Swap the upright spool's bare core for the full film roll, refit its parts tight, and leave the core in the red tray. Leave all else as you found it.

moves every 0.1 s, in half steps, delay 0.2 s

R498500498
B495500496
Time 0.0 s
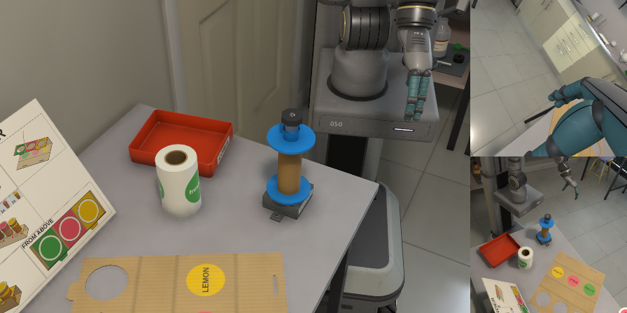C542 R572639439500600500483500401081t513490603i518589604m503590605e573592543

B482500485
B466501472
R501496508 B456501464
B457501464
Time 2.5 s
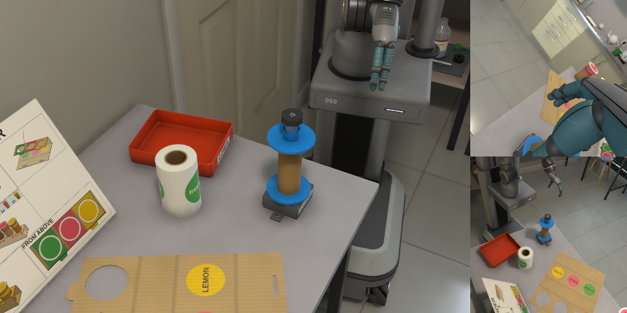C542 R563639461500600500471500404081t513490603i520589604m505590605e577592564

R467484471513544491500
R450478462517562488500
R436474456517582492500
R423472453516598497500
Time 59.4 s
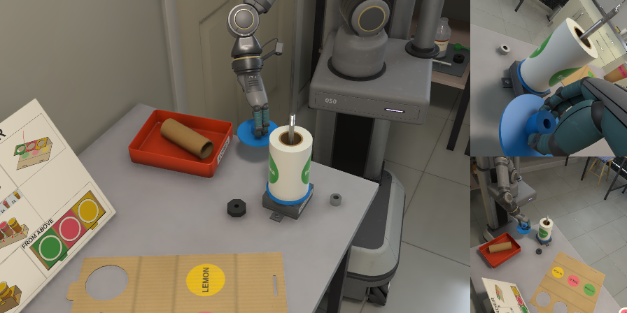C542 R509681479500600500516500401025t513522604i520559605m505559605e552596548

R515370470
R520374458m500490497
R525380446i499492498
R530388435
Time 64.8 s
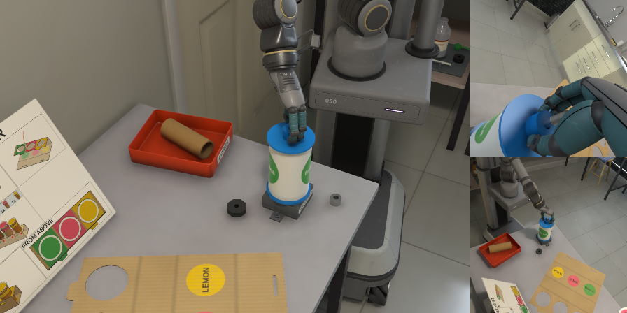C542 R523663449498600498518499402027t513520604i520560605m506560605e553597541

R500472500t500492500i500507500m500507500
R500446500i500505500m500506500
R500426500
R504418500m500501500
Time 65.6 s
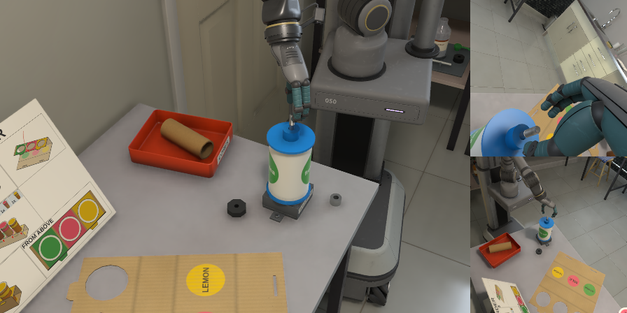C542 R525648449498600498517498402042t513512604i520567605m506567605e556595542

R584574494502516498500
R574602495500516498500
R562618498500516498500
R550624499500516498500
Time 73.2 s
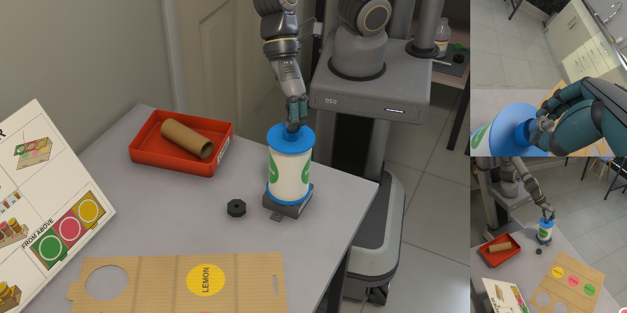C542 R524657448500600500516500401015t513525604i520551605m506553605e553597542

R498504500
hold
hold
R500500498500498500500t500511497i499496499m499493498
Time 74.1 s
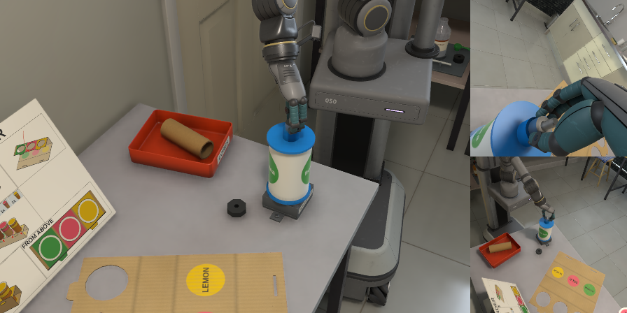C542 R524658448500600500518500402017t513523605i521552605m506554606e552597541

R500474500t500493500i500508500m500508499
R498448500t500488500i500513500m500512499
R492434499500502500500t500486500i500515500m500514500
R482440496500506500500t500490500
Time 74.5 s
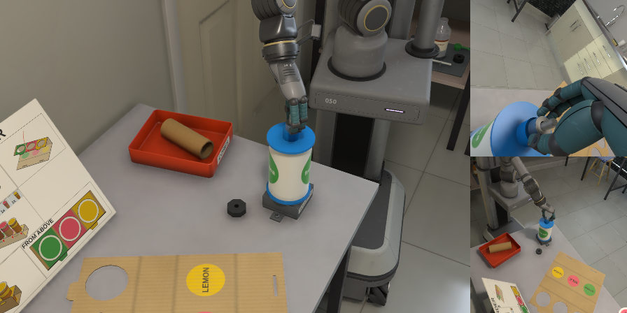C542 R524657448500600500519500402024t513520605i521556605m506558606e552597541

R463488491500510500500i499506500
R445540487500514500500
R432582484500514500500
R428602482500514500500
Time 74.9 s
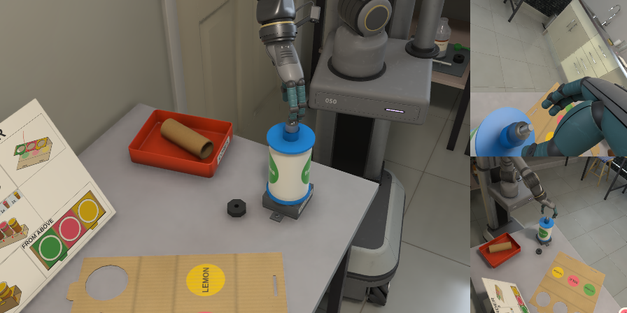C542 R521649448500600500516500401051t513507605i520571605m506571606e553597541

R430610482500514500500
R430612482500514500500
R434614484500514500500
R440616485500514502500
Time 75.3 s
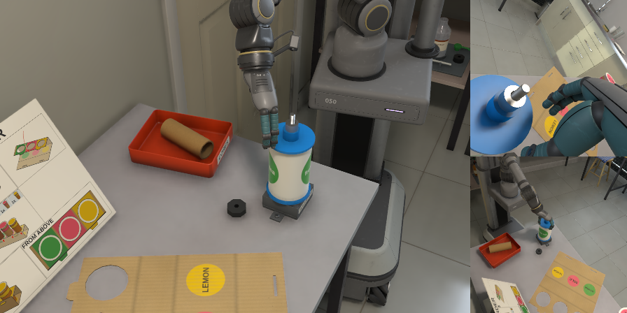C542 R510663445500600500508500400052t513507605i520572605m506572606e545602537

R451622488500514502500
R461620491500512502500
R475608494500510500500
R486588497500508500500
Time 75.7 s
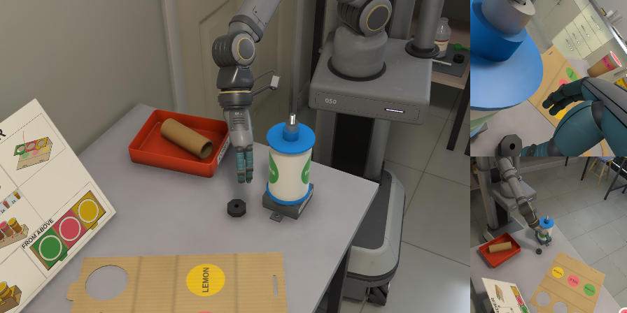C542 R500682443500600500500500400052t513507605i520572605m506572606e536610532

R494558501
hold
hold
R500502500
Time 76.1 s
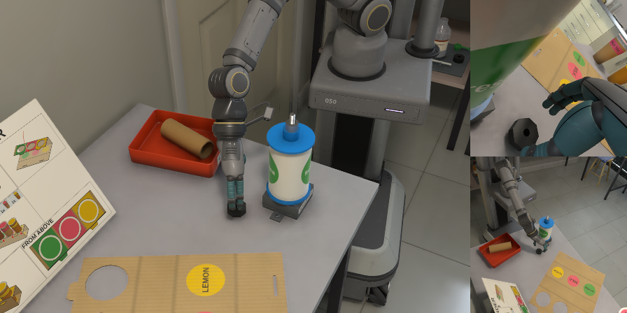C542 R497697442500600500496500400052t513507605i520572605m506572606e531616529

hold
hold
R500518500500496500500
R502536500500494500500
R500544500500494500500
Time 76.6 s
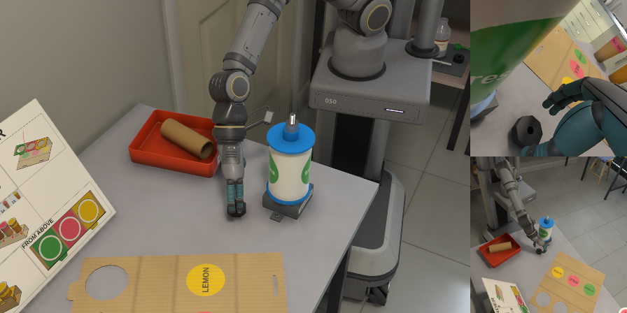C542 R497699442500600500495500400052t513507605i520572605m506572606e531617529

R500540498
R500526500
R500514500
hold
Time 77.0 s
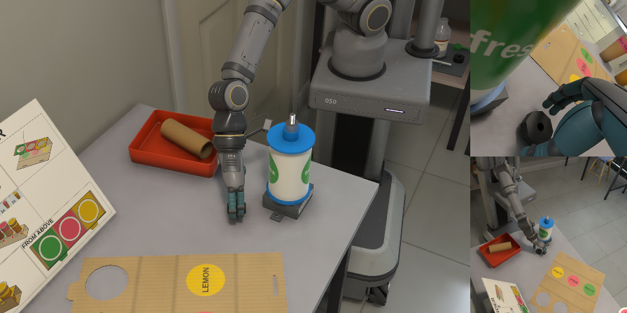C542 R497705442500600500498500400052t513507605i520572605m506572606e529620528

hold
hold
Rt500503500i500498500m500497500
Rt500509500i500492500m500491500
Rt500512500i500489500m500488500
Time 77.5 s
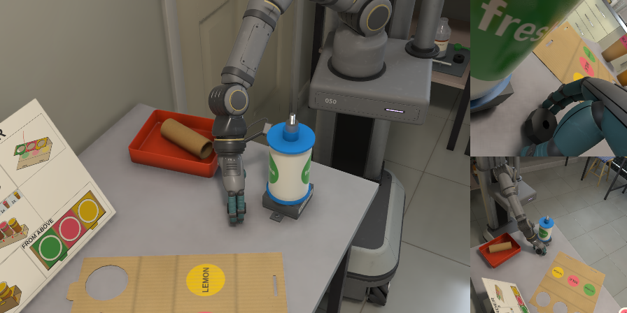C542 R497707442500600500498500400052t513507605i520572605m506571606e528621528

Rt500512500i500488500m500488500
Rt500502499i500499499m500498499
Rt501509498i500498499m499497498
Rt501517496i499495499m499494497
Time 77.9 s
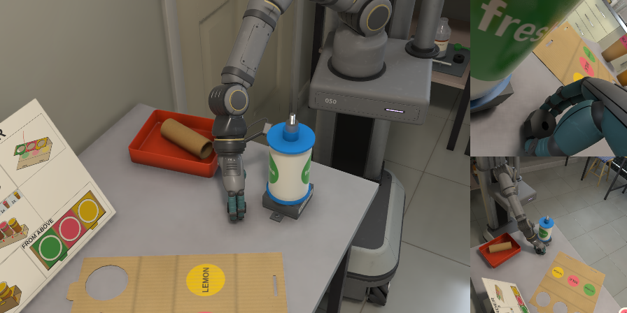C542 R497706442500600500498500400035t513515605i520562606m506562606e528621528

Rt501519496i499492499m499492497
R500494500t501518496i499490498m500490497
R500470500500498500500t501518496m500489497
R500440500
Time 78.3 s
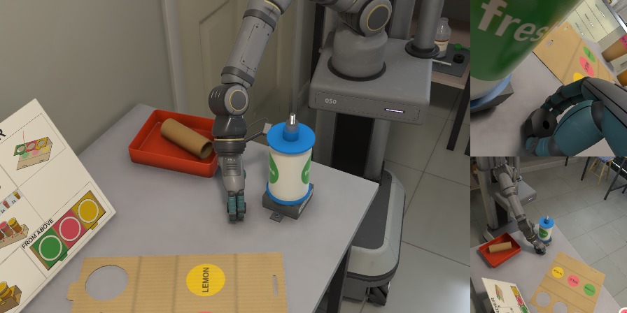C542 R497707442500600500498500400033t513517604i520563605m505562605e528621528

R502406500500496500500
R506382501500494500500
R512370503500492500500
R518366504500490500500
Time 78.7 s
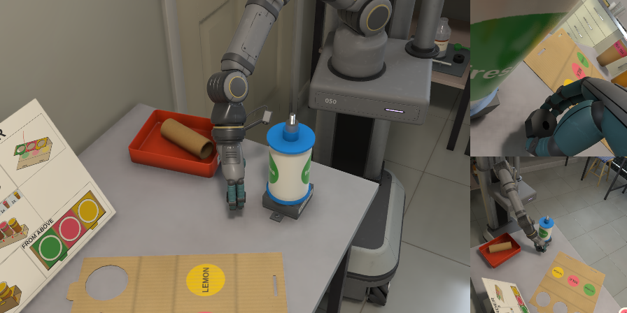C542 R497697442500600500500500400033t513517604i520562605m505562605e530618529

R527366506500490500500
R533366507500490500500
R541370510500492500500
R549372514500492500500
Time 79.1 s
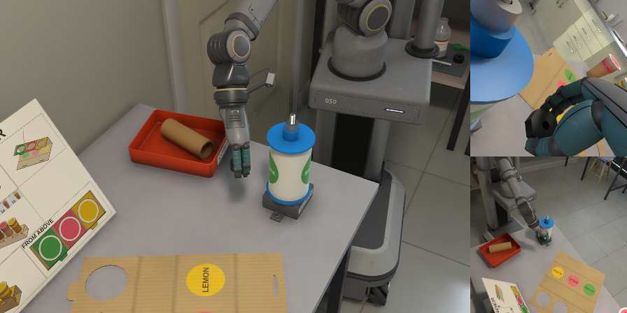C542 R500675443500600500505500400033t513516604i520562605m505562605e536610532

R560378515500490500500
R568386518502490498500
R584404520502490498500
R593430524500490500500
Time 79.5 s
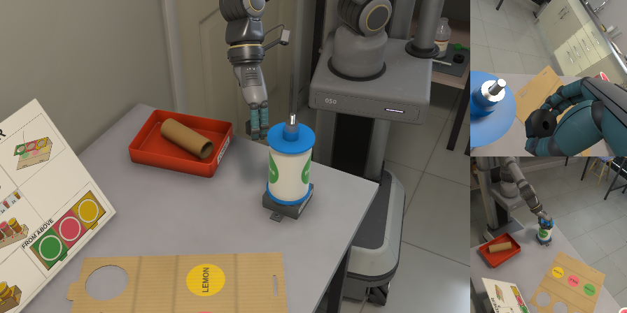C542 R508654445499600500510500400033t513516604i520562605m505562605e544603536

R576476519500492500500
R549516514
R523530506
hold
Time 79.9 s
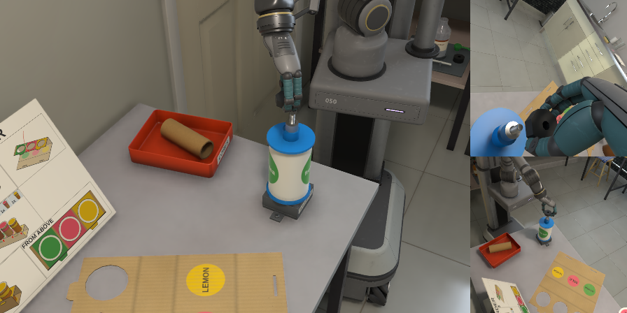C542 R522645448499600500515500401033t513516604i520562605m505562605e554597541

R502508500500498500500
hold
Rt500519495
R500500500
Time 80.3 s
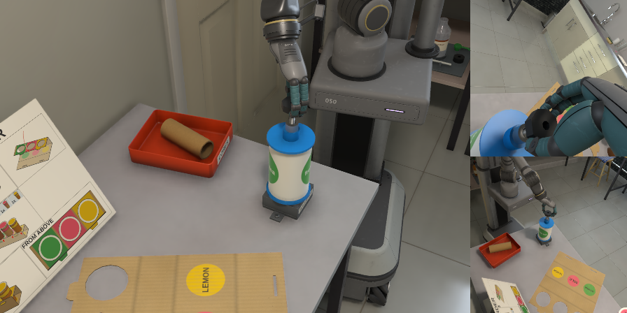C542 R524648449500600500516500401033t513516604i520562605m505562605e555596542

R500502498
R500506498
R500510498
R500514498
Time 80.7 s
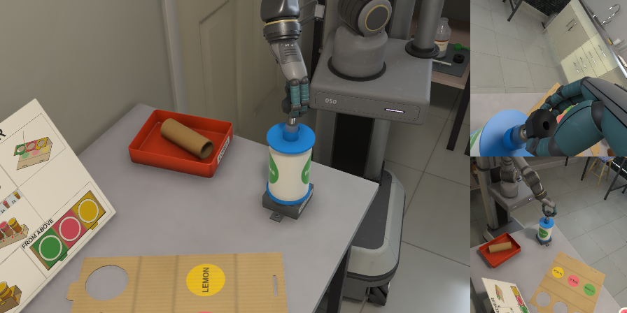C542 R524648448500600500516500401033t512517604i520562605m505562605e555596542

R500514498
R500516500
R498514500
R498514500
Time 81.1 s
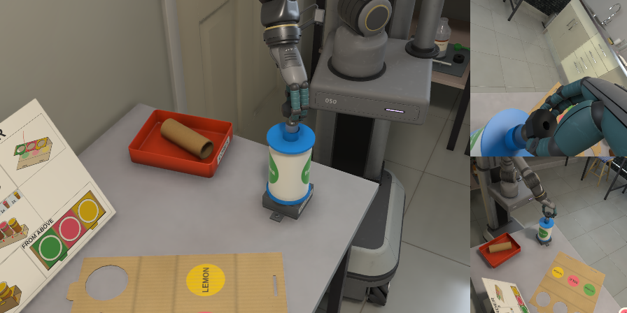C542 R524650448500600500516500401033t512517604i520562605m505562605e555596542

R498514500
R500514500500510500500
R500512500502550500500
R500506500500582500500
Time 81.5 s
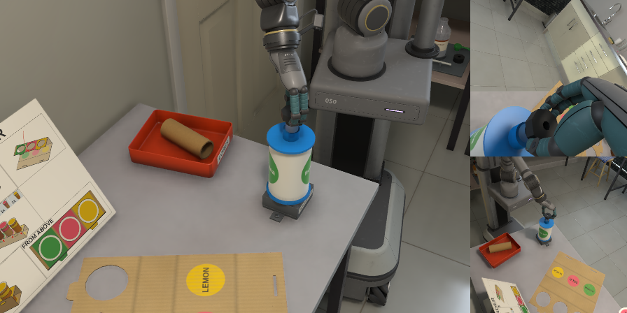C542 R524653448500600500515500401033t512517604i520562605m505562605e555596542

R500500498498574500500
hold
hold
hold
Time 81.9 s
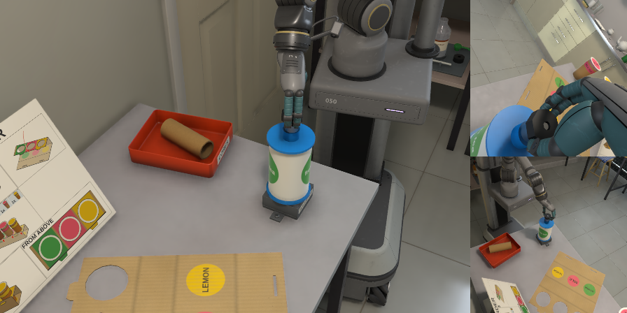C542 R524654448500600500481500402033t511517604i520562605m505562605e561594543

R498500500500502500500
hold
Rt503518496m500491498
R498500500500498500500t501509499i499496500m500495499
R500500500500496500500t500499500i500501500m499500500
Rm500501500
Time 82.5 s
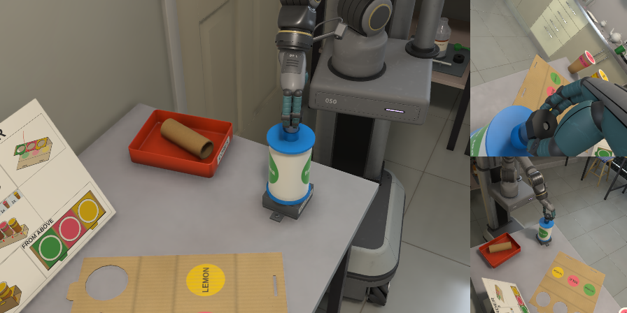C542 R524654448500600500476500403033t511517604i520562605m506562605e562594543

Rt500499500i500501500m500501500
R497500494t500498500i500502500m500502500
R494500482500504500500t500497500i500503500m500503500
R505500469502502500500t501490500i500509500m500509500
